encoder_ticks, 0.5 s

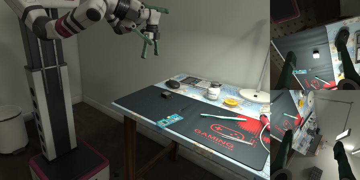R joints 39 -12 77 -148 59 -124, 566 121 374, 57 72 -40, 31 27 91, 100. L joints 4 34 117 39 -115 18, 347 376 202, 1 0 -100, 0 100 0, 100. Torso joints 875. Camera 975 -443 428, -61 69 -39, 74 67 2
2487,1910,2923,369,2722,632,100,2092,2438,3379,2489,736,2249,100,875

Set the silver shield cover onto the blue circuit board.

2487,1912,2920,371,2719,630,60,2178,2399,3284,2439,746,2191,60,875
